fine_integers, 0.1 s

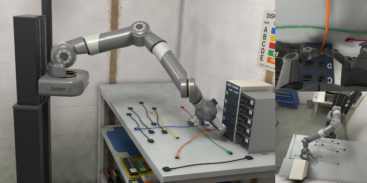R 823 -145 42, 64 19 -75, -30 96 0, 5, tips 0 -14 155, 30 125 157, 0 15 161, -30 118 163. Base. Camera 434 -1662 613, 0 97 -26, 100 2 5
82325,-14457,4203,-3631,23925,1323,543,0,-1368,15515,3034,12478,15679,0,1505,16066,-3034,11811,16277,0,0,0

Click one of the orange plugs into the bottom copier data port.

83325,-13750,4302,-3684,23864,1385,0,0,-1368,15615,3034,11878,16179,0,705,15666,-3034,12111,15977,1,0,1
